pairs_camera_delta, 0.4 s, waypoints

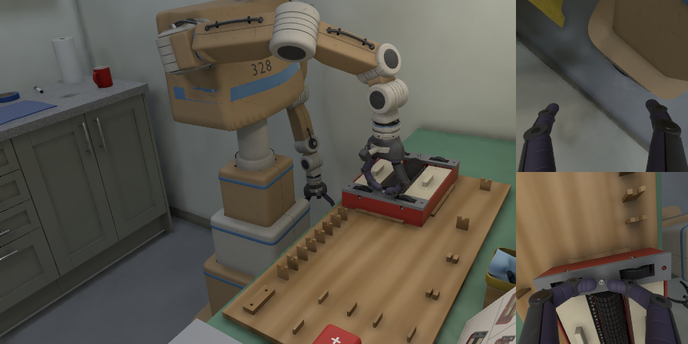R 298 49 1035, 9 90 43, -62 -29 73, 13, tips 0 -15 130, 0 14 130. L 246 173 1778, 16 91 38, -98 19 -4, 126, tips 0 75 146, 0 -74 147. Base. Camera 1409, -9 -90 -43

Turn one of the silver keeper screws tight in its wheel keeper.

R: position x=+0 y=+2 z=+0 rotation rx=-4.6 ry=-45.1 rz=-21.4 grip=+1 thumb thumb_x=+0 thumb_y=+0 thumb_z=+0 index index_x=+0 index_y=+0 index_z=+0 | L: position x=+0 y=+0 z=+1 rotation rx=+0.1 ry=+0.0 rz=+0.0 thumb thumb_x=+0 thumb_y=+0 thumb_z=+0 index index_x=+0 index_y=+0 index_z=+0 | base forward=+0 left=+0 turn_left=+0.0
